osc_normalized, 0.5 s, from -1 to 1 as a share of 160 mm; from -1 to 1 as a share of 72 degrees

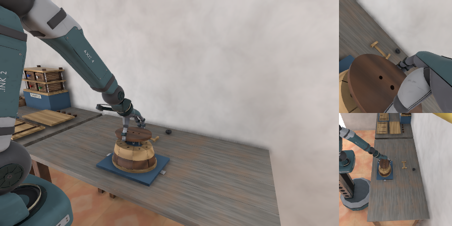R 520 -34 160, 4 -5 -100, 100 -4 4, 96, tips 16 -24 117, 21 107 123, 5 106 125. Base. Camera -93 -431 514, 88 33 -34, 36 -93 3

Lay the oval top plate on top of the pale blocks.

[-0.043, -0.005, -0.007, -0.001, 0.003, -0.009, -1.00, 0.000, 0.000, 0.000, 0.000, 0.000, 0.000, 0.000, 0.000, 0.000, 0.000, 0.000, 0.000]
